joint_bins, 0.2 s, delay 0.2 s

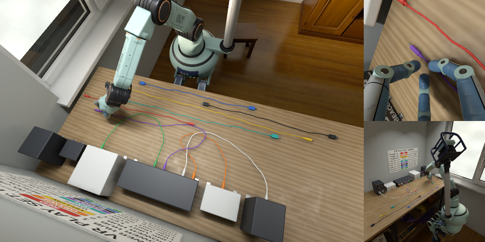R joints 15 25 93 132 -48 105, 504 -291 823, 3 -62 -78, -4 78 -62, 16, tips 0 -16 146, 14 8 146, -14 8 146. Torso joints 97. Base. Camera 797 269 1649, -38 -18 -91, -31 95 -6

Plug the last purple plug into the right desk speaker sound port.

134 133 122 130 130 123 30 128 128 128 128 128 128 128 128 128 128 128 128 128
